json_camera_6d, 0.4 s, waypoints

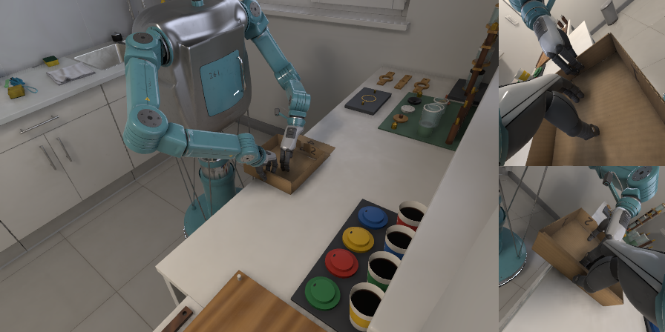R 60 37 1083, 9 77 64, 64 -53 55, 0, tips 16 40 123, 22 55 124, 5 55 123. L 144 -18 1161, 8 77 63, 34 -61 71, 66, tips 15 -7 125, 21 -89 125, 4 -87 125. Base. Camera 743, -7 -77 -63
{"right": {"position": [0.060, 0.037, 1.083], "rotation": [-0.761, -0.361, 0.539, 0.643, -0.532, 0.551], "gripper": 0.000, "thumb": [0.016, 0.040, 0.123], "index": [0.022, 0.055, 0.124], "middle": [0.005, 0.055, 0.123]}, "left": {"position": [0.144, -0.018, 1.161], "rotation": [-0.937, -0.160, 0.310, 0.340, -0.614, 0.713], "gripper": 0.066, "thumb": [0.015, -0.007, 0.125], "index": [0.021, -0.089, 0.125], "middle": [0.004, -0.087, 0.125]}, "base": [0.000, 0.000, 0.000]}

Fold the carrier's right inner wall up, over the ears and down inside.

{"right": {"position": [0.060, 0.041, 1.085], "rotation": [-0.763, -0.361, 0.536, 0.641, -0.530, 0.555], "gripper": 0.006, "thumb": [0.016, 0.037, 0.123], "index": [0.022, 0.057, 0.124], "middle": [0.005, 0.058, 0.123]}, "left": {"position": [0.146, -0.011, 1.171], "rotation": [-0.937, -0.165, 0.307, 0.342, -0.611, 0.714], "gripper": 0.068, "thumb": [0.015, -0.006, 0.124], "index": [0.021, -0.088, 0.125], "middle": [0.004, -0.089, 0.125]}, "base": [0.000, 0.000, 0.000]}
